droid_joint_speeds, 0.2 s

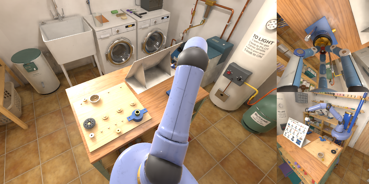R joints 49 47 -3 67 3 65 6, 431 -452 143, 0 -1 -100, 53 -85 1, 15, tips 0 -16 146, 14 7 146, -14 7 147. Torso joints 592. Base. Head -29 49. Camera 9 113 754, 58 -32 -75, -48 -88 0

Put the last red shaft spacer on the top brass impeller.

[-0.05, 0.04, -0.03, 0.03, -0.04, -0.04, 0.04, 1.00, 0.000, 0.000, 0.000, 0.000, 0.000, 0.000, 0.000, 0.000, 0.000, 0.000, 0.000, 0.000, 0.00, 0.00, 0.00]
